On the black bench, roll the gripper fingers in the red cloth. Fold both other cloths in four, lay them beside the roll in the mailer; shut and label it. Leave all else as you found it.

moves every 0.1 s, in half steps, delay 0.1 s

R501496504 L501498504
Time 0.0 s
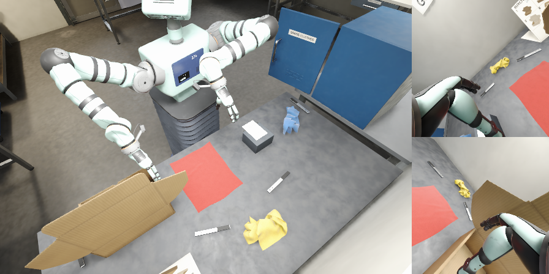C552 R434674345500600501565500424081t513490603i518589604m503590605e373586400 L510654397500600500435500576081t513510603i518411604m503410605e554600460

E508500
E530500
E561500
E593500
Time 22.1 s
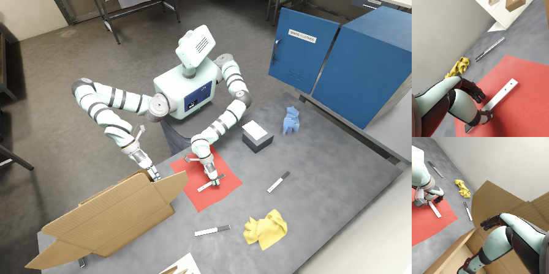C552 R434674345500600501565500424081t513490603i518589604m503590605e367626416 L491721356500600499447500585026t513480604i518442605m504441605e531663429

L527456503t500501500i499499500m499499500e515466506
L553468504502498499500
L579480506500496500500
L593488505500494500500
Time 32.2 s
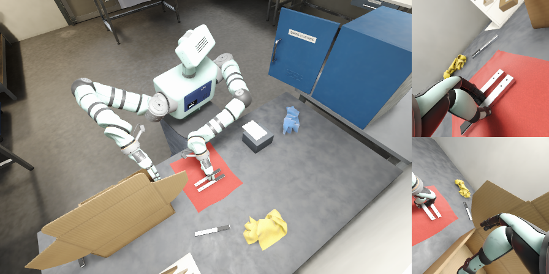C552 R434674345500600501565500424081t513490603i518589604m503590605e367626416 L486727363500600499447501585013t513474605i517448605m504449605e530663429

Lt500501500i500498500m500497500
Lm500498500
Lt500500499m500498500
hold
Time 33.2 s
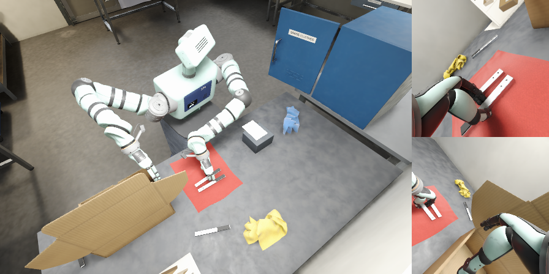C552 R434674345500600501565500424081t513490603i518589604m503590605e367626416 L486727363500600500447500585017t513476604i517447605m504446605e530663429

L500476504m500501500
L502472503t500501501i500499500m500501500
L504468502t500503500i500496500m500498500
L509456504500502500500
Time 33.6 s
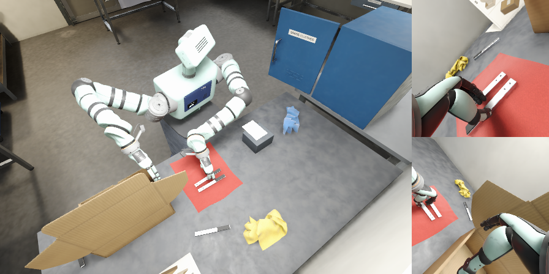C552 R434674345500600501565500424081t513490603i518589604m503590605e367626416 L487722363500600500447500585017t513476604i517447605m504445605e531660429

L515444506500506500500t500503500i500496500m499497500
L516440505500506500500t500504500i500496500m499496500
L515444506500506500500
L512458505t500503500i500497500m500497500
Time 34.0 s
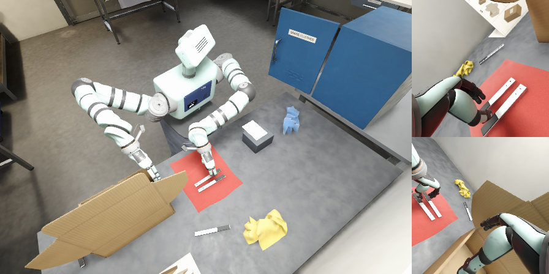C552 R434674345500600501565500424081t513490603i518589604m503590605e367626416 L490710363500600499450501587025t513480604i517442605m503441605e536653431

L506472503500502500500
L504484502
hold
hold
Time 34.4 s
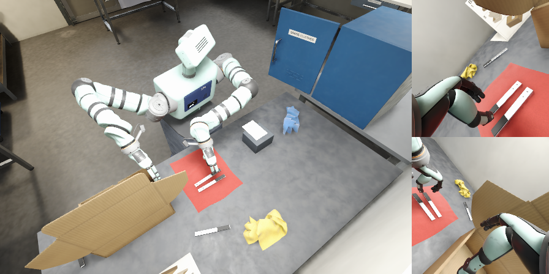C552 R434674345500600501565500424081t513490603i518589604m503590605e367626416 L491705363500600499452501588030t513482604i517439605m503439605e537651432

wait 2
L503498505 B500499500
L506498506 B500498499
L507498508 B500497499
L509496508 B499495498
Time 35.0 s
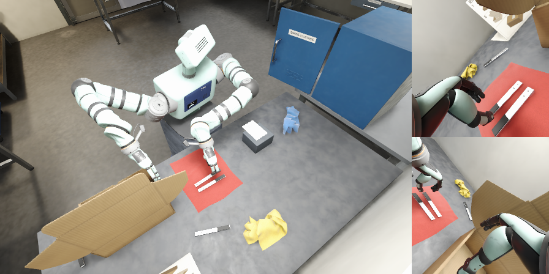C552 R433674345500600501565500424081t513490603i518589604m503590605e367626415 L491706363500600499452501588030t513482604i517439605m503439605e538651432

L512496509 B499494498
L513496511500498500500 B500494498
L517498513 B500493497
L520498514 B499491497
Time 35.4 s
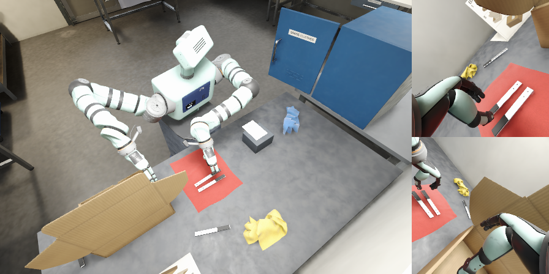C552 R430674344500600501565500424081t513490603i518589604m503590605e364626414 L491705363500600499452501588030t513482604i517439605m503439605e538651431

L521496516500498500500 B499490497
L522496517 B499490496
L524496518 B499489496
L527496519500498500500 B499488496
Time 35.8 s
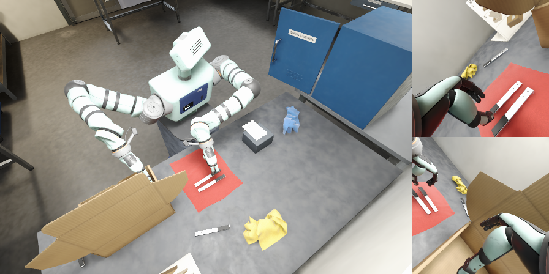C552 R425674341500600501564500423081t513490603i518589604m503590605e359626413 L491706363500600499452501588030t513482604i517439605m503439605e539650430

L530498519 B499487495
L531498521502498499500 B498487495
L531496521502496499500 B498486495
L532496522 B499485495
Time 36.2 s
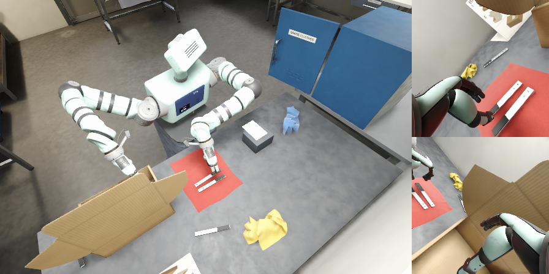C552 R418674339500600501563500422081t513490603i518589604m503590605e353626411 L491706363500600500452500588030t513482604i517439605m503439605e540648428

L534496524500498500500 B499485495
L535498523 B498485495
L536498524500498500500 B498484494
L536496527500496500500e532504520 B499483494
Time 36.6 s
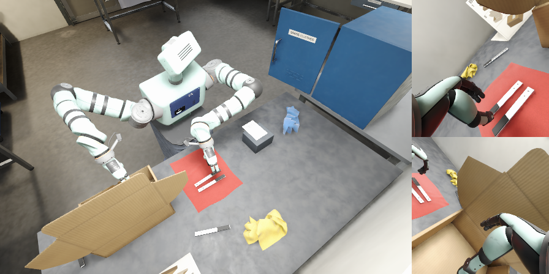C552 R410674335500600501561500421081t513490603i518589604m503590605e346626409 L492706363500600499452501588030t513482604i517439605m503439605e540648427

L535496525 B499483494
L537498524502498499500 B498484494
L538496525502498499500 B498484494
L539496527500496500500 B499483494
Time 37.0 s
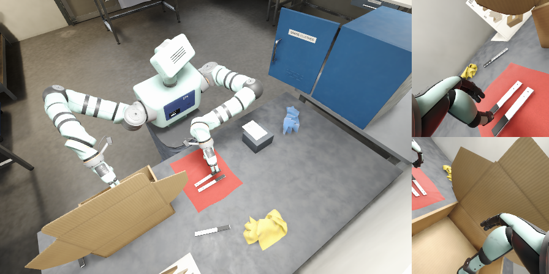C552 R401674332500600501560500420081t513490603i518589604m503590605e339626407 L491706363500600499452501588030t513482604i517439605m503439605e541648427

L538498525 B499483494
L534498523 B498483494
L536498524502498499500 B498484494
L534496525502496499500 B499484495
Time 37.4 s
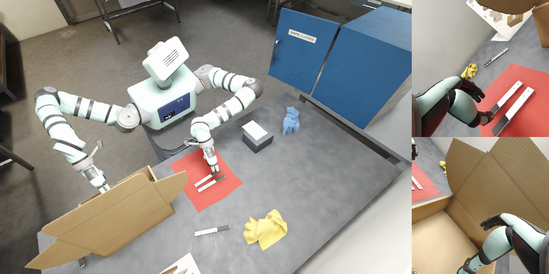C552 R392674329500600501558500419081t513490603i518589604m503590605e331626404 L491706363500600499452501588030t513482604i517439605m503439605e540647427

L536496524 B499484495
L535498522500498500500 B498485495
L533498523 B498486495
L532496524500498500500 B499486495
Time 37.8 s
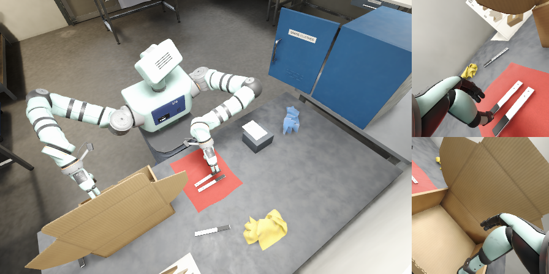C552 R385674326500600501557500418081t513490603i518589604m503590605e326626403 L491706363500600499452501588030t513482604i517439605m503439605e540647428

L530496521 B499486495
L528498519500498500500 B499487495
L526498518 B499488496
L526498518500498500500 B499489496
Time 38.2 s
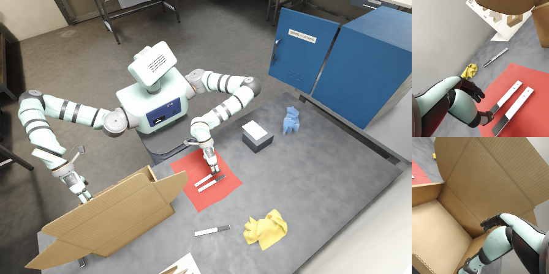C552 R377674323500600501556500417081t513490603i518589604m503590605e319626401 L491706363500600499452501588030t513482604i517439605m503439605e538648430

L525496517 B499490496
L522496516500498500500 B499490496
L518498514 B499491497
L516498511 B499493498
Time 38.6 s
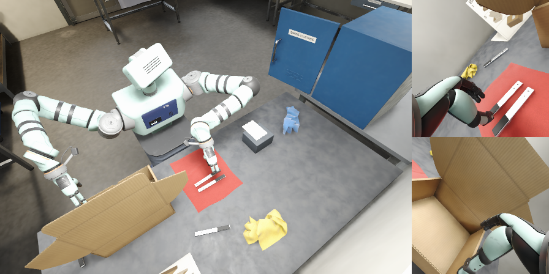C552 R372674322500600501555500416081t513490603i518589604m503590605e314626400 L491705363500600499452501588030t513482604i517439605m503439605e537648431

L516496511500498500500 B499494498
L514498512 B500494498
L510498510 B500495498
L506498505 B500497499
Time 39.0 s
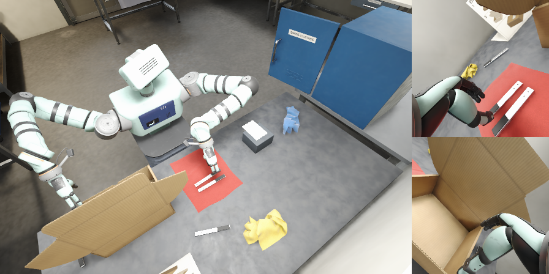C552 R368674321500600501554500416081t513490603i518589604m503590605e312626399 L491706363500600499452501587030t513482604i517439605m503439605e536648432

L505496504 B500498499
L505496506
hold
hold
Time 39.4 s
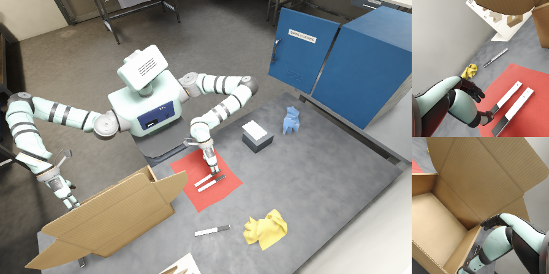C552 R367674320500600501554500416081t513490603i518589604m503590605e311626399 L491705363500600499452501588030t513482604i517439605m503439605e536648432

hold
hold
R496498498500504500500 L504498495500502500500
R490498493500510500500e498502491 L508500484500504500500
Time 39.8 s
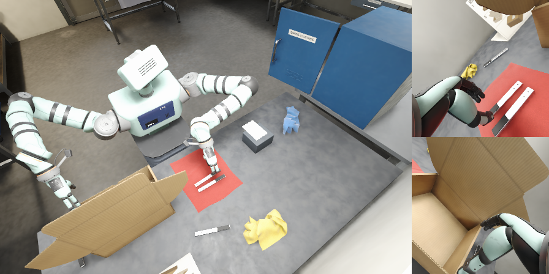C552 R367674320500600501553500415081t513490603i518589604m503590605e311625399 L491706363500600499452501588030t513482604i517439605m503439605e536648432

R481500482500520500500e496506488 L514502466500506500500
R475502474498528501500e499504486 L519502453500510500500
R470504470498532501500e501502484 L523504445500512500500
R468504469500532500500e500502480 L525504443498512501500
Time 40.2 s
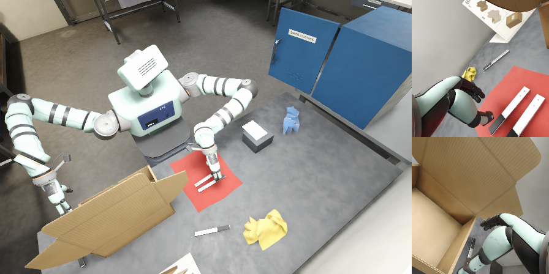C552 R362675314500600501536500407081t513490603i518589604m503590605e311627397 L496707352500600500458500591030t513482604i517439605m503439605e536652429

R468504469500532500500e500502477 L525504443497512500500
R467504470498534501500e501504474 L525504443497512500500
R468502469498534501500e501506474 L522504443498512501500
R470502470498534501500e505500474 L520504444497512500500
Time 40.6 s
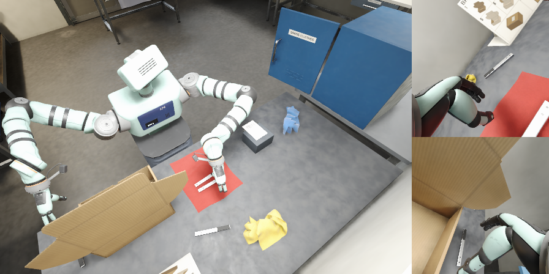C552 R355677308500600501514501401081t513490603i518589604m503590605e311627393 L500708341500600500466500594030t513482604i517439605m503439605e535656426

R470504470498532501500 L516506445497512500500
R472506471498532501500 L513506447499512498500
R475510474498534501500 L506506452499512498500
R476510475498534501500 L499506456498510501500
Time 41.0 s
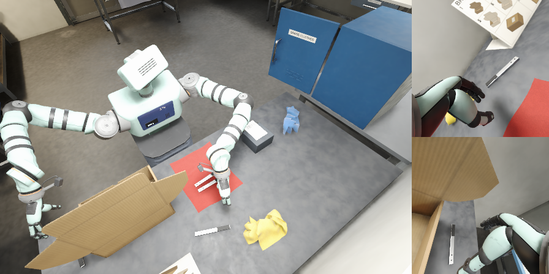C552 R348679299500600500485501401081t513490603i518589604m503590605e313626387 L503710327500600501476499597030t513482604i517439605m503439605e529662417

R479512479498532501500 L495506461
R480514477498532501500 L493506465497502500500
R480520477498532501500 L490508470497502500500
R483526478500532500500 L485508471497504500500
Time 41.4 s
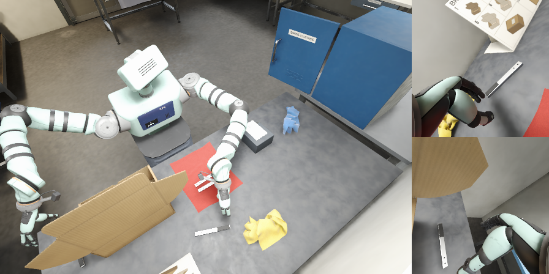C552 R343684294500600500461500408081t513490603i518589604m503590605e316626380 L502713318500600500479500598030t513482604i517439605m503439605e524665411

R485532477500534500500 L482508471
R487540477498534501500 L481508472500502500500
R493548480498532501500 L479508473500502500500
R496552485498532501500 L479508473
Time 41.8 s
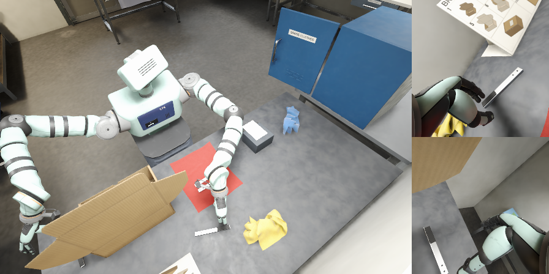C552 R341693288500600501439500421081t513490603i518589604m503590605e317631370 L498715311500600501481499598030t513482604i517439605m503439605e517667405

R500556487498534501500 L478508474497502500500
R503556488498534501500 L478508474
R503556490500532500500 L479508476499502498500
R503552490500528500500 L480508477
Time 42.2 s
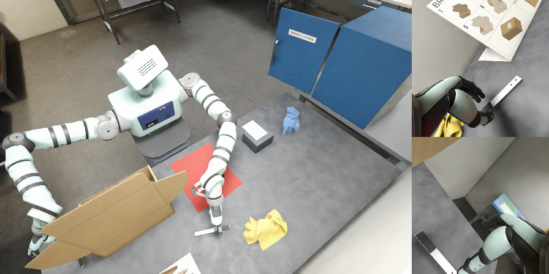C552 R341706285500600501421500439081t513490603i518589604m503590605e316644359 L493718305500600500482500598030t513482604i517439605m503439605e509670400

R502536493498520501500 L485504484500502500500
R502520499498514501500 L490500493
R502508503 L496498501
L500496503497500500500
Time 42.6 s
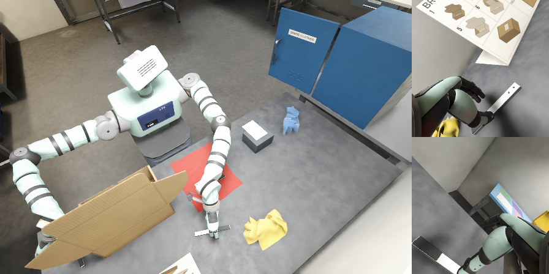C552 R341713283500600501414500449081t513490603i518589604m503590605e316653354 L490719302500600501483499599030t513482604i517439605m503439605e504671397

L501496504
hold
hold
hold
hold
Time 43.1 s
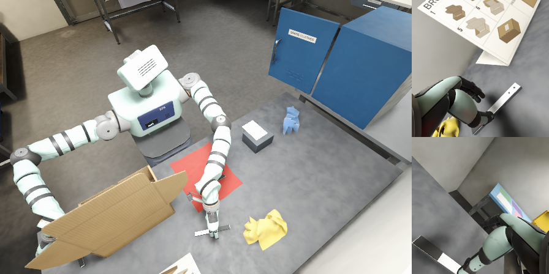C552 R341713283500600500414500448081t513490603i518589604m503590605e316653354 L490719302500600500483500599030t513482604i517439605m503439605e504671397

R499494506
R499492506
hold
R500494503
hold
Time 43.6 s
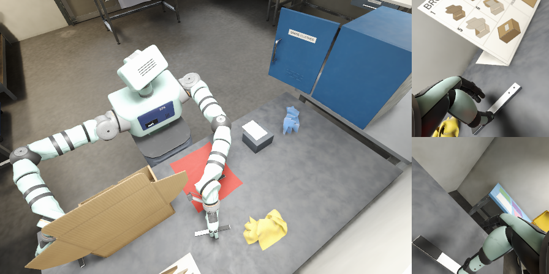C552 R341712283500600500414500448081t513490603i518589604m503590605e316653355 L491719302500600500483500599030t513482604i517439605m503439605e504671397

hold
R501502504 L500498503
R504508505 L500502503
R507518502 L501508504
R510526500 L501510504
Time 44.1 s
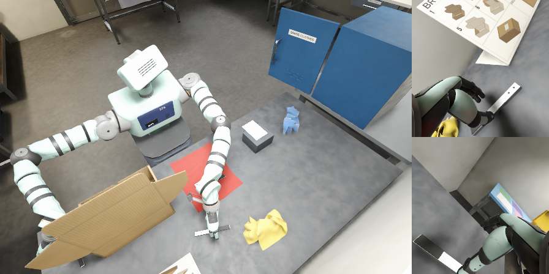C552 R342715283500600500414500448081t513490603i518589604m503590605e317655354 L491720302500600500483500599030t513482604i517439605m503439605e504672397

R510528500 L500512503
R508530501 L500514503
R505528504 L499514506
R504522505 L499514506
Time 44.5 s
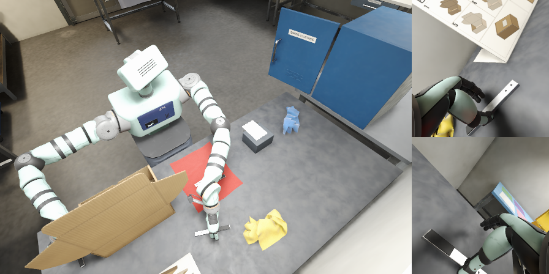C552 R343722283500600501414500448081t513490603i518589604m503590605e317660352 L490724301500600500483500599030t513482604i517439605m503439605e504674397

R501518504 L501512504
R500518503 L501512504
R500512503 L501508504
R500506503 L501504504
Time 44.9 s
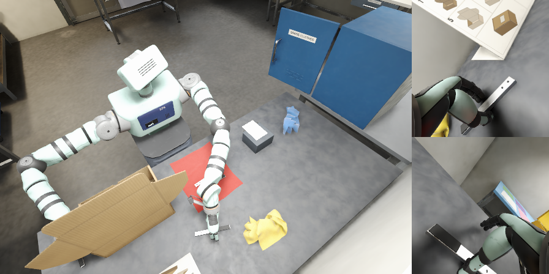C552 R344727283500600500414500448081t513490603i518589604m503590605e317663351 L490727301500600500483500599030t513482604i517439605m503439605e503675397

hold
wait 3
Rt500502501i500498501m500497500 Lt500498500i500502500m500502500
Rt500505501i500495501m500495500 Lt500496500i500504500m500505500
Rm500495500
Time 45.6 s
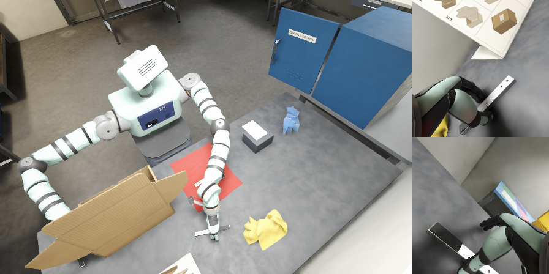C552 R344727283500600500414500448081t513492604i518587605m503587605e317663351 L491728301500600500483500599027t513480604i517441605m503441605e503676397

Rt500506500i500495500m500495500 Lt500496500i500504500m500505500
Rt500506500i500495500m500495500 Li500504500m500505500
Rt500506500i500495500m500495500 Lt500497500i500504500m500505500
Rt500506500i500495500m500495500 Lt500497500i500504500m500505500
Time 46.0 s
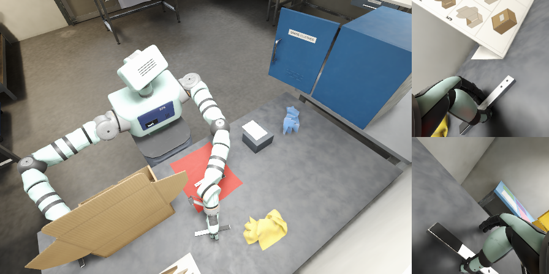C552 R344727283500600500414500448069t513499604i518580605m504581605e317663351 L490728301500600500483500599018t513477604i517446605m503447605e503676397

Rt500506500i500495500m500495500 Li500504500m500505500
Rt500506500i500495500m500495500 Lt499497500i500504500m500501500
Rt500506500i500495500m500495500 Lt499502500i500504500m500499499
Rt500506500i500495500m500495500 Lt499500500i501500500m500501499
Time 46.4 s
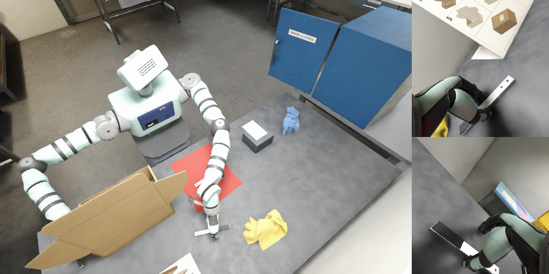C552 R344727283500600500414500448057t513505604i518574605m504575605e317663351 L490728301500600500483500599015t513476604i517449605m503449605e503676397

Rt500505500i500495500m500495500 Lt501492498i500504499m500505499
Rt500505500i500495500m500495500 Lt502483495i500508497m500507498
Rt500505500i500495500m500495500 Lt502479492i499512495m500507497
Rt500505500i500495500m500495500 Lt502480493m501507497
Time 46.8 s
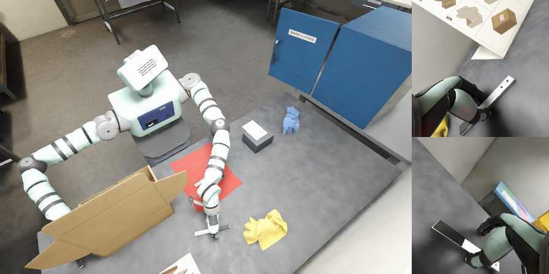C552 R344727283500600500414500448046t513511604i518568605m504570605e317663351 L491728301500600500483500599012t513474604i518450605m503450605e503676397

Ri500495500m500495500 Lm501508497
Rt500504500i500495500m500495500
Rt500504500i500495500m500495500
Rt500504500i500495500m500495500
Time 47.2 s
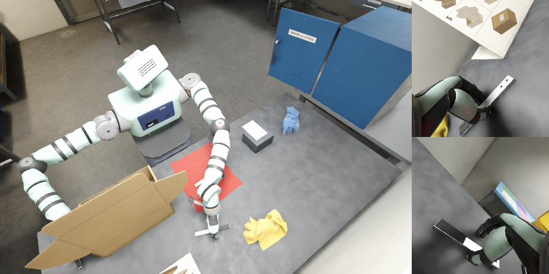C552 R344727283500600500414500448035t513515604i518562605m504564605e317663351 L491728301500600500483500599011t513474604i517450605m504451605e503676397

Rt500504500i500495500m500495500
Rt500504500i500495500m500495500
Rt500504500i500495500m500495500
Rt500504500i500495500m500495500
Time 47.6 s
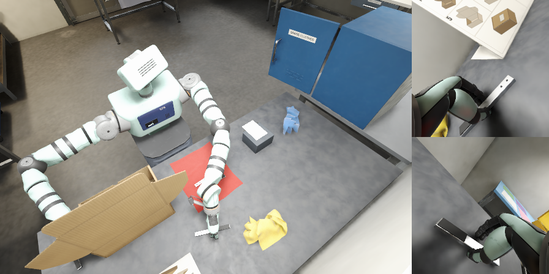C552 R344727283500600500414500448027t513518604i517557605m504558605e317663351 L491728301500600500483500599011t513474604i517450605m504451605e503676397

Rt500504500i500495500m500495500
Rt500504500i500495500m500495500
Rt500505500i500495500m500495500
Rt500505500i500495500m500495500
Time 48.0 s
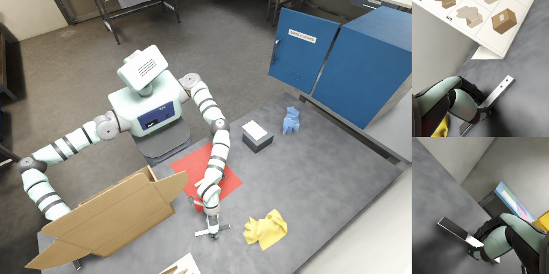C552 R344727283500600500414500448016t513522605i517551605m504552606e317663351 L491728301500600500483500599011t513474604i517450605m504451605e503676397

Rt500499500i500495500m500500499
Rt500502500i500497500m500498500
Rt501510497i500495498m500496498
Rt502519495i500492496m500494498
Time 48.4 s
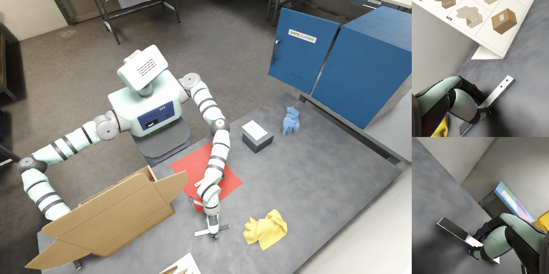C552 R344727283500600500414500448015t513522605i518548606m504551606e317663351 L491728301500600500483500599011t513474604i517450605m504451605e503676397

Rt502524492i499488495m500492497
Rt502522493i499488495
Ri499487494
Ri499486494m500492496
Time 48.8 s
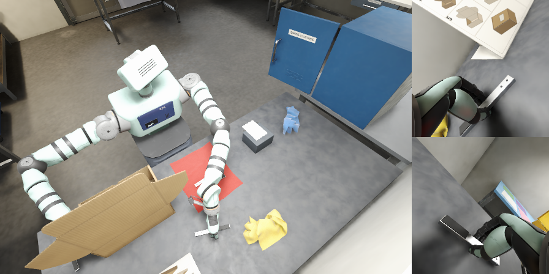C552 R344727283500600500414500448012t513525605i518548605m503551606e317663351 L491728301500600500483500599011t513474604i517451605m504451605e503676397

Rt502521492
hold
hold
hold
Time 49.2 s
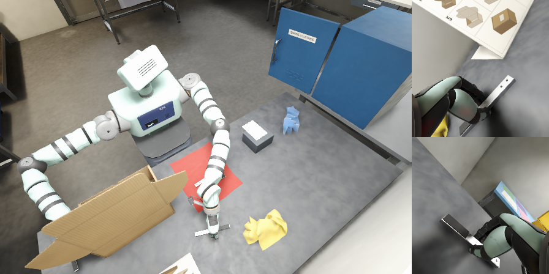C552 R344727283500600500414500448011t513525605i517548605m503550605e317663351 L491728301500600500483500599011t513474604i517451605m504451605e503676397

Lt503481493m500509496
hold
hold
R500494503 L499494506
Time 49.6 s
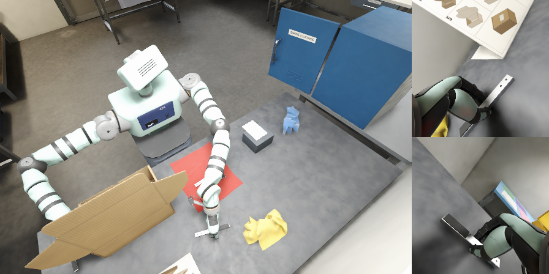C552 R344727283500600500414500448011t513525604i517548605m503550605e317663351 L491728301500600500483500599011t514474604i517450605m504451605e503676397

R500490503 L499492506
R502484503 L499486506
R501480504 L501482504t500481493m500507496
R496474505 L502478506
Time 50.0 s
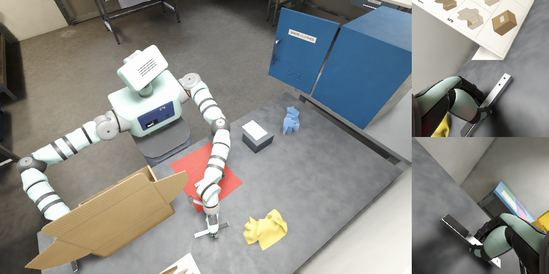C552 R344726283500600500414500448011t513525604i517548605m503550605e317662351 L490726302500600500483500599011t515474604i517450605m503452605e504675397

R495466506t500521492m501493497 L503476510
R490456510 L508470517e515482506
R487450513 L513466523e524478512
R485446514 L519468531e533482517
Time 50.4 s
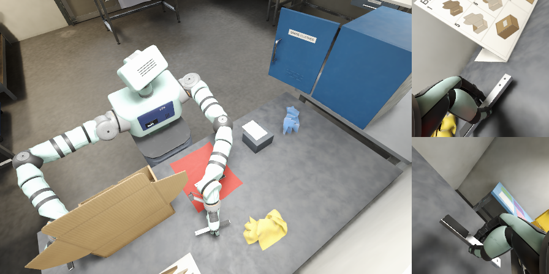C552 R342717284500600500414500448011t513525604i517548605m503550605e316654354 L492720304500600499483501599011t515474604i517450605m503452605e508671399

R485444514500498500500 L524472537501498502500
R491438514500488500500 L528478544501494502500
R494432515500476500500 L532480551500494500500t499481493
R495430516500470500500 L533484556500494500500
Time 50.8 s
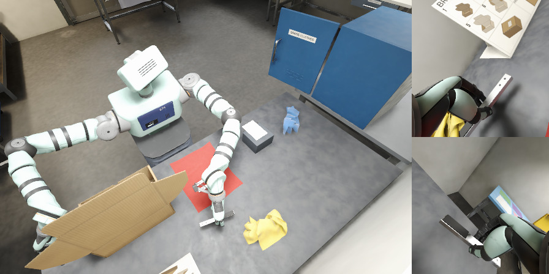C552 R339704287500600500420500441011t513525604i517548605m503550605e317640361 L498716313500600499480501598011t514474604i517450605m503452605e519667407

R498428517500468500500 L528486557501492502500
R502434519500466500500 L519490558503492500500
R509442521502466499500 L511492557503492500500
R517448525502468499500 L503494550501490502500
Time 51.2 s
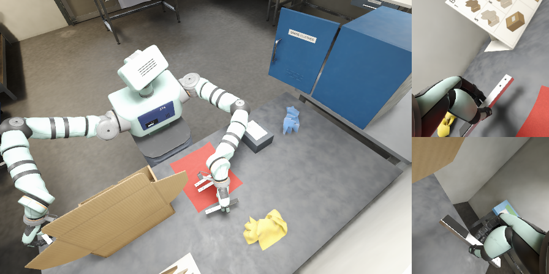C552 R340691290500600500438500422011t513525604i517548605m503550605e318627372 L503714325500600499474501597011t514474604i517450605m503451605e528664416

R527458532500468500500 L496498544500490500500
R540468540500468500500 L492500542502488499500
R551478544500468500500 L488500544503488500500
R559486548500470500500e492498519 L486502544501488502500
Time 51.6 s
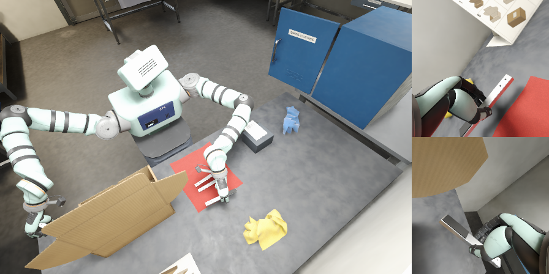C552 R349684298499600500459499409011t513525604i517548605m503550605e318623381 L501714334500600500466500594011t514474604i517450605m503451605e532662420

R563490550502470499500e488504514 L481504545500488500500
R565492551500468497500e483516508 L480504546500488500500
R565494551502468499500e484520502 L478506547503488500500
R565494551502468499500e490514497 L478504547503488500500
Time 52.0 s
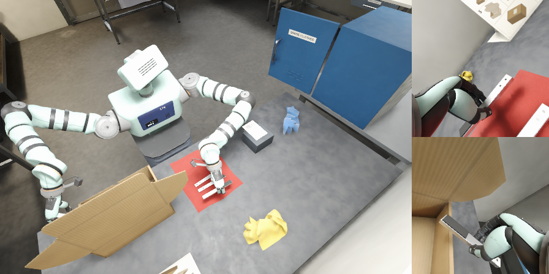C552 R363683309499600500481500402011t513525604i517548605m503550605e315625385 L496716344500600500457500590011t514474604i517450605m503451605e534660423

R566494550502470499500e494508495 L478504544500490500500
R563492550500470500500e496508491 L480504543500490500500
R558494546502472499500 L482504542502490499500
R544494534502480499500 L486502531502492499500
